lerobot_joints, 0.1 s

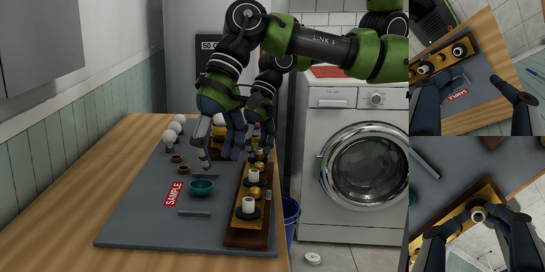R joints -29 -15 100 21 -50 147, 366 -29 81, 0 0 -100, -59 -81 0, 24, tips 0 -20 145, 12 21 146, -12 21 146. L joints 1 -10 114 -32 -80 -127, 437 285 191, 0 0 -100, 57 82 0, 46, tips 0 32 145, 12 -31 146, -12 -31 146. Torso joints 760. Base. Camera 373 971 470, 12 -94 -33, -99 -13 -1
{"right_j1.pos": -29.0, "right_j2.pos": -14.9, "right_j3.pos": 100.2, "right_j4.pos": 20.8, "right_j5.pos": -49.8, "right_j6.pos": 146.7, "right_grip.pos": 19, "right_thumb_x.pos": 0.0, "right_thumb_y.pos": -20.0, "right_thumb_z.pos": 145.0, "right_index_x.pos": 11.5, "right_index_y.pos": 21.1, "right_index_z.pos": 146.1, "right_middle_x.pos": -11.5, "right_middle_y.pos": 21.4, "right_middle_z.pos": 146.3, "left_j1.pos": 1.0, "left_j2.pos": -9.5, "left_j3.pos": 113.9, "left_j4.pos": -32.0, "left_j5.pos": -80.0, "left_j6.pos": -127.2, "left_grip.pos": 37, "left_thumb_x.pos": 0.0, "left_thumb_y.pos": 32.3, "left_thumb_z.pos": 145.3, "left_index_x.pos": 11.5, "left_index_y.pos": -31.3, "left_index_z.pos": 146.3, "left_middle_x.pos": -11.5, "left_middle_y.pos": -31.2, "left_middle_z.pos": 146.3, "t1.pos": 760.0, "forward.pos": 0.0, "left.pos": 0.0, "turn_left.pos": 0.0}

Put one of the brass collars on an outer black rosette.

{"right_j1.pos": -29.0, "right_j2.pos": -14.9, "right_j3.pos": 100.1, "right_j4.pos": 20.8, "right_j5.pos": -49.8, "right_j6.pos": 146.7, "right_grip.pos": 8, "right_thumb_x.pos": 0.0, "right_thumb_y.pos": -18.0, "right_thumb_z.pos": 144.0, "right_index_x.pos": 11.5, "right_index_y.pos": 19.1, "right_index_z.pos": 145.2, "right_middle_x.pos": -11.5, "right_middle_y.pos": 19.4, "right_middle_z.pos": 145.3, "left_j1.pos": 1.0, "left_j2.pos": -9.5, "left_j3.pos": 113.9, "left_j4.pos": -32.0, "left_j5.pos": -80.0, "left_j6.pos": -127.2, "left_grip.pos": 37, "left_thumb_x.pos": 0.0, "left_thumb_y.pos": 33.2, "left_thumb_z.pos": 145.5, "left_index_x.pos": 11.5, "left_index_y.pos": -31.5, "left_index_z.pos": 146.2, "left_middle_x.pos": -11.5, "left_middle_y.pos": -31.4, "left_middle_z.pos": 146.2, "t1.pos": 760.0, "forward.pos": 0.0, "left.pos": 0.0, "turn_left.pos": 0.0}
